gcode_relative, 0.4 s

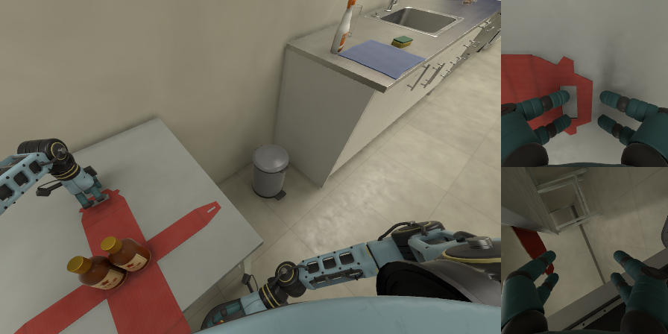R 112 55 731, -31 90 -31, -24 -39 -89, 80, tips 19 -48 131, 19 49 131, -19 48 131, -19 -48 131. L 575 396 801, 0 0 -100, 91 42 0, 34, tips 18 25 110, 19 -25 110, -19 -25 109, -19 25 110. Base. Camera 125 -18 1392, 59 -16 -79, -25 -97 0

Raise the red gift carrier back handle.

T1 G91 G1 X0.0 Y-0.3 Z0.2 A0.0 B0.0 C0.0 S79.9
T2 G91 G1 X0.0 Y-0.2 Z-4.0 A0.0 B0.0 C0.0 S30.1
T2 M100 (thumb) 0.0 -4.2 -0.7
T2 M100 (index) 0.0 4.7 -0.5
T2 M100 (middle) 0.0 5.6 -0.9
T2 M100 (ring) 0.0 -4.8 -1.1
